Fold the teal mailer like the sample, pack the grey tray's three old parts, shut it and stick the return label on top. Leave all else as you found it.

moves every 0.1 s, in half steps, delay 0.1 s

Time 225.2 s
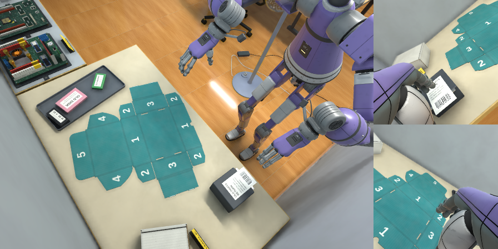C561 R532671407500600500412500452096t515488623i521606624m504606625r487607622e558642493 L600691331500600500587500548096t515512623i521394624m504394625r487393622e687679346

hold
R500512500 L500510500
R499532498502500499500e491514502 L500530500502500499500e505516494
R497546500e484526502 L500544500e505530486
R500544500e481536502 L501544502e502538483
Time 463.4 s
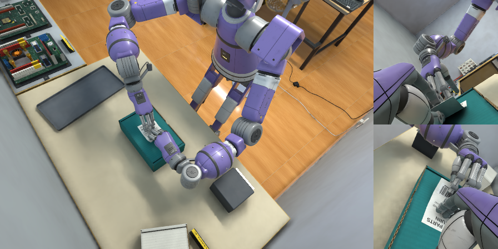C561 R484716379497600505547506412096t515488623i521606624m504604625r487607621e456668469 L496713354454568558542574447001t515462624i522446625m504444626r488448621e582700356

L500498497t500518500i500485500m500486500r500487500
Rm501509499 L507496490t500525499i500482500m500485499r500483500
R505506496m501510499 L519494478t500528498i500482500m500483500r500482501
R512506486m500504500e502494479 L534492465t500529497i499482500m500482500r500480501
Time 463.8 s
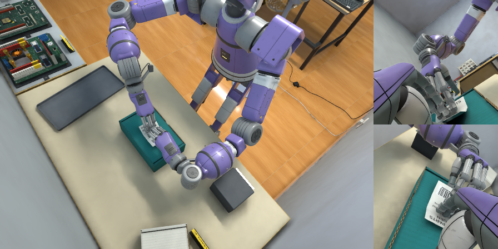C561 R485716378497600505547506412096t515488623i521606624m504610625r487607621e456668467 L497712353454567558542574447037t515481623i522429625m504429625r488432621e582700356

R521504474 L545488454t500529497i499486500m500485500r500485500
R528502467m500496501 L565476444t501526497r500489499e540478473
R530502463m500494501 L577466443t501521497e550478470
R528502464m500493502 L568462457t500514497r500497500e546482478
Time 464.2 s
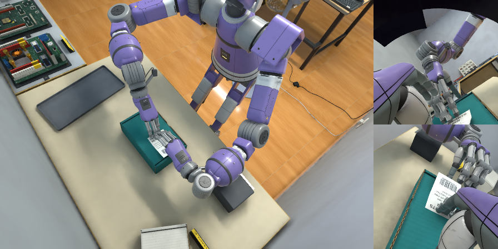C561 R489716372497600505547506412096t515488623i521606624m504611624r487607621e457667462 L508707344454567558542574447076t516504622i521413625m504412625r487413621e587697352

R528500467m500496501 L554466475t499495501
R517480480m500499501 L546466481t499486504
R503458498 L544466482t499483504
R484448529m500501500 L550450483t500489502
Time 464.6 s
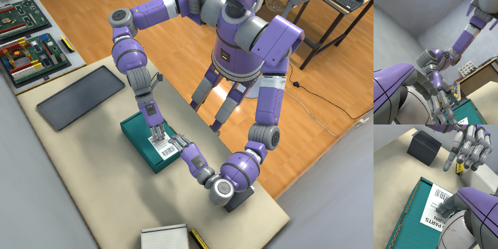C561 R493713366497600506547507412096t515488623i521606624m504605626r487607621e459667454 L519700338454568558542574447076t515503623i521412625m504412625r487411622e596694348

R468454561 L550442487
R461458574m500501499 L532460493
R459460578 L512486499
R461462574e485470581
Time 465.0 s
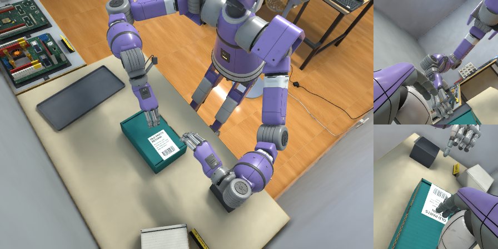C561 R487703379496600505547507412096t515488623i521606624m504606625r487607621e455663465 L528691335454568558542574447068t515495624i521412625m504412625r487411622e602691346

R461462574e492472576
R461460574e496476578 L500500500
R462462576e501480579
R461460574e506476578
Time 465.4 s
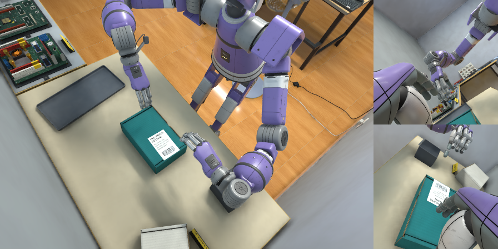C561 R479695395497600505547506412096t515488623i521606624m504606625r487607621e453657482 L528691335454567558542574447068t515495624i521412625m504412625r487411622e602691346

R463462568
R475476544
hold
R500500500
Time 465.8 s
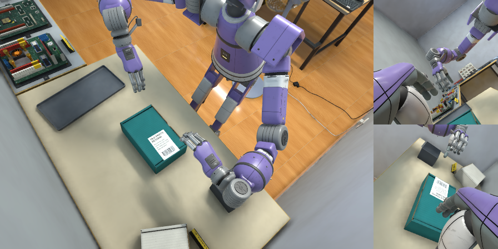C561 R473688407497600506547506412096t515488623i521606624m504606625r487607621e455653496 L528691335454567558542574447068t515495624i521412625m504412625r487411622e602691346

hold
R502502496
R514518469
R530534440
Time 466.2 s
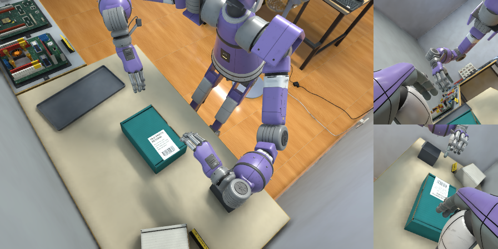C561 R473689406497600506547507412096t515488623i521606624m504606625r487607621e455653495 L528691335454567558542574447068t515495624i521412625m504412625r487411622e602691346

R538542424
R538542424
R538540427
R536540428e505518424
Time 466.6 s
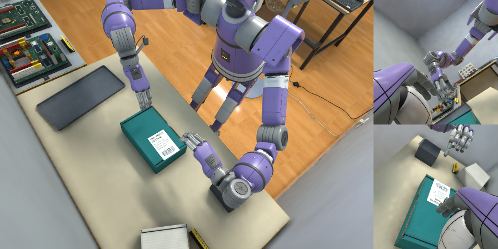C561 R481697390497600507547507412096t515488623i521606624m504606625r487607621e453658481 L528691335454568558542574447068t515495624i521412625m504412625r487411622e602691346

R538540427e508516424
R538540427498498501500
R536542441
R532542456
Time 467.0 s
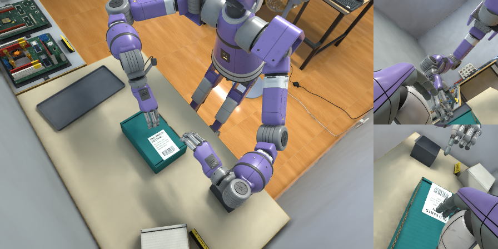C561 R489706375496600506548507413096t515488623i521606624m504606625r487607621e455662464 L528691335454568558542574447068t515495624i521412625m504412625r487411622e602691346

R521538474
R512530486
R505522494
R502514499
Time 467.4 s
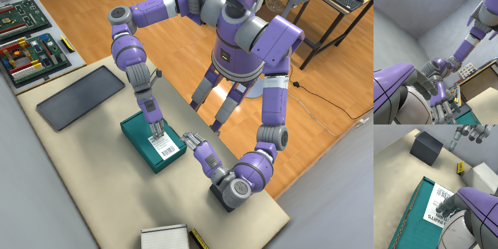C561 R493714370496600506548507413096t515488623i521606624m504606625r487607621e458667457 L528691335454568558542574447068t515495624i521412625m504412625r487411622e602691346

R500510500
R500506500
R500504500
hold
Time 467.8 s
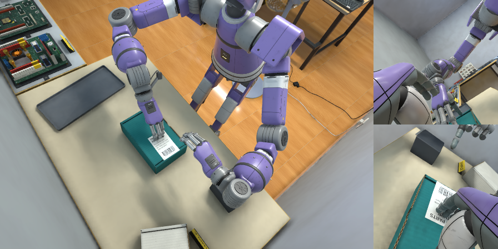C561 R493715370496600506548507413096t515488623i521606624m504606625r487607621e458668457 L528691335454567558542574447068t515495624i521412625m504412625r487411622e602691346

hold
R496502505
R493502510
R486502515
R480502520502500499500m500499501
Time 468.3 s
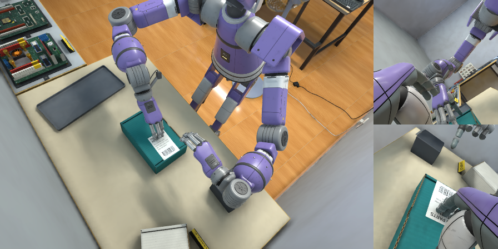C561 R492716370496600505548507413096t515488623i521606624m504608625r487607621e458668458 L528691335454567558542574447068t515495624i521412625m504412625r487411622e602691346

R477502522
R478502524m499498501
R478502524m499496501
R478502524
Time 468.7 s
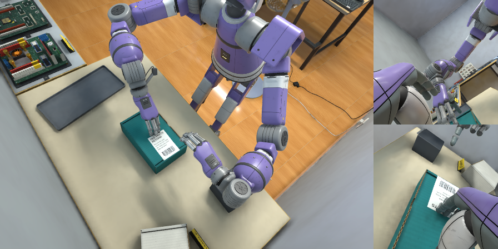C561 R488715375497600505548506413096t515488623i521606624m504609625r487607621e457668463 L528691335454567558542574447068t515495624i521412625m504412625r487411622e602691346

R478502521m500496501
R480502520e496490521
R487502512
Rm500496501
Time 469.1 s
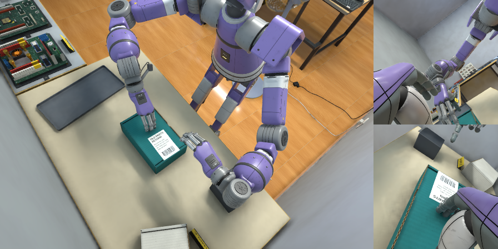C561 R484716380497600505548506413096t515488623i521606624m504608625r487607621e456667469 L528691335454567558542574447068t515495624i521412625m504412625r487411622e602691346

hold
hold
R510492493
R522484483m500497500
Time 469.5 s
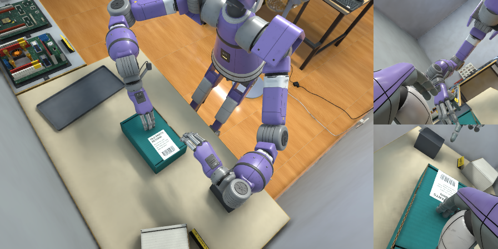C561 R483715380497600505548506413096t515488623i521606624m504607626r487607621e456667470 L528691335454567558542574447068t515495624i521412625m504412625r487411622e602691346

R537484462m500500499
R546494448m500502499
R538506457
R521514474
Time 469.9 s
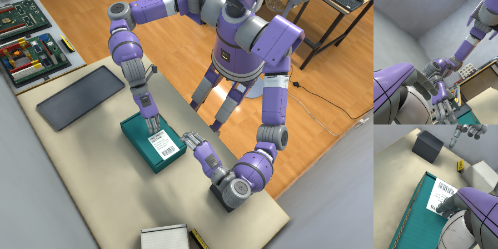C561 R490713373497600506548507413096t515488623i521606624m504605625r487607621e457667461 L528691335454568558542574447068t515495624i521412625m504412625r487411622e602691346

R507518490m500501500
R500514500
R491510512
R481508522
